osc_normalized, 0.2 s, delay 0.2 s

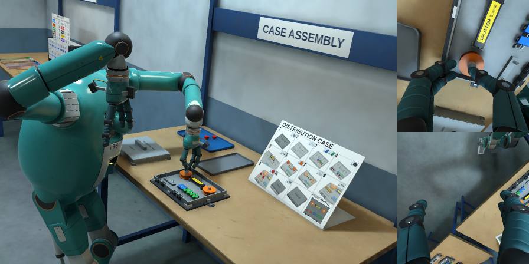R 297 -400 381, 1 0 -100, 0 100 0, 126, tips 0 -75 146, 12 74 147, -12 74 147. L 414 142 59, 0 -1 -100, -45 -89 1, 20, tips 0 18 144, 12 -19 146, -12 -19 146. Base. Camera 678 -1378 780, -15 93 -34, 98 19 9

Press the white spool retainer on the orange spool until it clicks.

[0.000, 0.000, 0.000, 0.000, 0.000, 0.000, -1.00, 0.000, 0.000, 0.000, 0.000, 0.000, 0.000, 0.000, 0.000, 0.000, -0.002, 0.004, 0.038, 0.000, 0.000, 0.000, 0.63, 0.000, 0.009, 0.002, 0.000, 0.000, 0.000, 0.000, 0.000, 0.000, 0.000, 0.000, 0.000]
